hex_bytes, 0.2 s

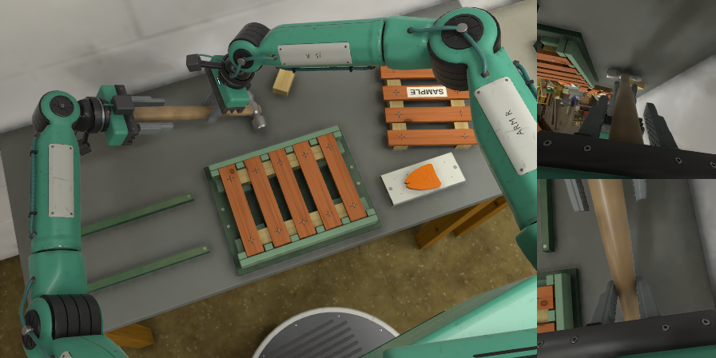R -125 985 513, -46 87 -18, -35 0 94, 25. L -215 939 480, 79 55 29, -35 1 94, 48. Base. Camera 1060, 0 94 34, 100 0 0

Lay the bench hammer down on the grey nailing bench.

8067FF7FC800800800FF68008008008008008007E7800800800
